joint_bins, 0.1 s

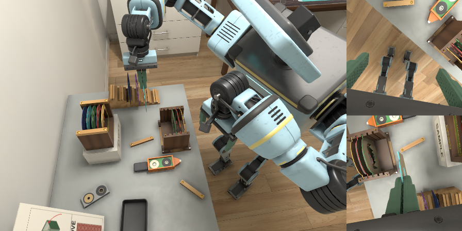R joints -12 128 54 101 -56 77 -24, 507 -277 268, 13 23 -96, 89 -46 0, 1. L joints 134 17 -77 100 108 -104 86, 429 31 260, 0 0 -100, 0 -100 0, 110. Torso joints 380. Base. Camera 760 246 860, -36 -47 -81, -81 59 1

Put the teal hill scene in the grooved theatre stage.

129 136 130 135 129 122 140 0 128 128 128 128 128 128 128 255 128 128 128 128
